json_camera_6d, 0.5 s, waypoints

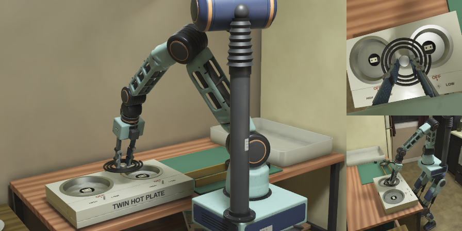R -184 168 1821, -18 84 51, 81 -16 56, 32. Base. Camera 741, -3 -97 -24
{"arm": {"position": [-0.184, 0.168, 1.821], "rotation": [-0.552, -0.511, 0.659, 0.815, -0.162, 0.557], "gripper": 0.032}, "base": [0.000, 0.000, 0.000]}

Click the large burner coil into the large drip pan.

{"arm": {"position": [-0.295, 0.186, 1.780], "rotation": [-0.550, -0.518, 0.655, 0.814, -0.158, 0.559], "gripper": 0.023}, "base": [0.000, 0.000, 0.000]}
